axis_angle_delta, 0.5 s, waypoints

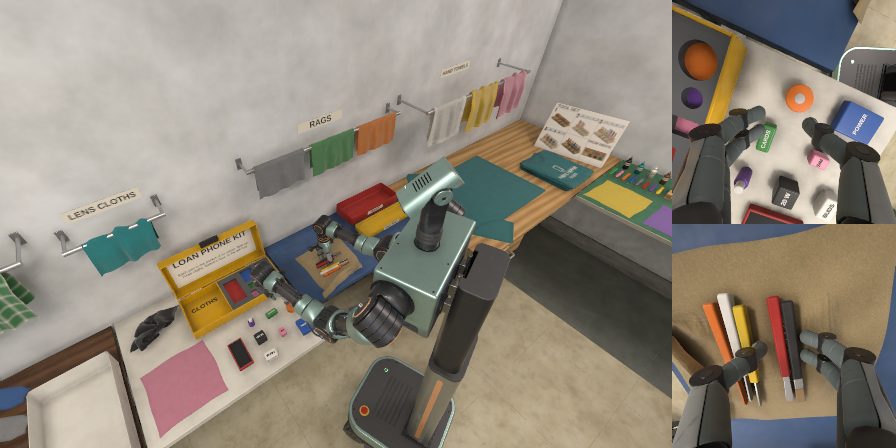R 565 -209 801, 0 0 -100, 89 -45 -1, 36, tips 0 -27 145, 12 26 147, -12 26 147. L 571 112 866, -1 -22 -98, -100 2 0, 40, tips 0 29 146, 12 -28 147, -12 -28 147. Base. Camera -104 659 2072, 41 -60 -69, -84 -54 -3

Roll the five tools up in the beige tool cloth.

right position: 0.0 0.0 0.0; gripper: 0.8; thumb: 0.0 0.9 0.1; index: 0.0 -1.2 0.0; middle: 0.0 -1.0 0.0
left position: 0.0 0.0 0.0; gripper: 4.0; thumb: 0.0 0.0 0.0; index: 0.0 0.0 0.0; middle: 0.0 0.0 -0.1
base: 0.0 0.0 0.1
